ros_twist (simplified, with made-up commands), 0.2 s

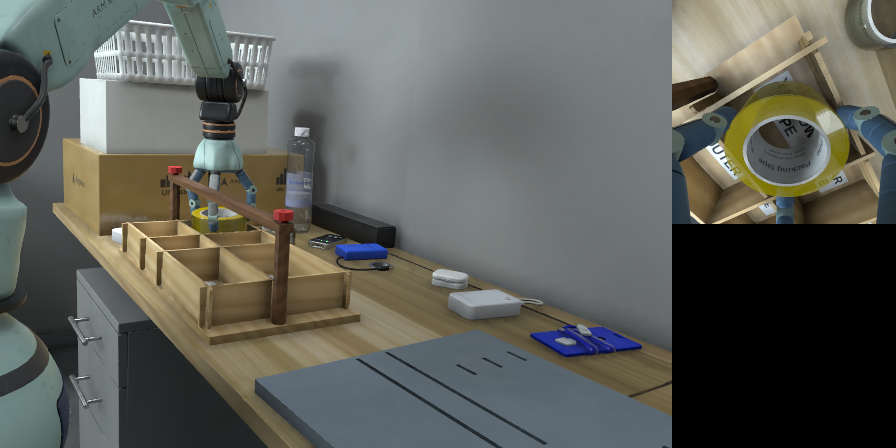R 403 449 86, 3 5 -100, 48 -87 -2, 97, tips 0 -54 146, 49 30 146, -50 30 146. Base. Camera -61 -661 325, 54 82 -20, 84 -54 6

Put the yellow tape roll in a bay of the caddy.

twist: {linear: {x: 0.001, y: 0.001, z: -0.022}, angular: {x: 0.00, y: 0.00, z: 0.00}}
gripper: {position: 0.082}
thumb: {thumb_x: 0.000, thumb_y: 0.000, thumb_z: 0.000}
index: {index_x: 0.000, index_y: 0.000, index_z: 0.000}
middle: {middle_x: 0.000, middle_y: 0.000, middle_z: 0.000}
cmd_vel: {linear: {x: 0.000, y: 0.000}, angular: {z: 0.00}}
